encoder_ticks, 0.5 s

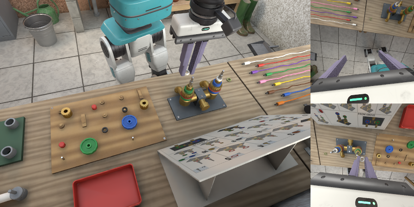R joints 112 26 -102 78 -70 93 -111, 522 -145 1043, -1 -1 -100, -32 -95 1, 19. L joints 144 50 -106 108 131 -105 59, 341 229 1179, 0 0 -100, 0 -100 0, 128. Torso joints 354. Base. Camera 771 -459 1429, -43 36 -83, 57 82 6
3324,2347,885,2935,1251,3104,781,19,3690,2616,842,3280,3537,859,2717,128,354,0,0,2048

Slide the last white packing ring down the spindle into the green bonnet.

3313,2300,894,2879,1246,3104,747,0,3690,2616,842,3280,3538,859,2717,128,354,0,0,2048
